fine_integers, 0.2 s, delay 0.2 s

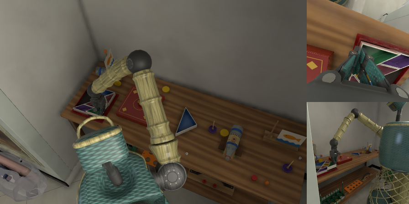R 709 73 808, 2 3 -100, 61 80 4, 3. Camera -366 -129 2309, 57 -8 -82, -24 -97 -8
70948,7318,80805,10011,29685,597,291

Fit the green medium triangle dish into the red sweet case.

71000,7277,79765,10003,29669,625,1
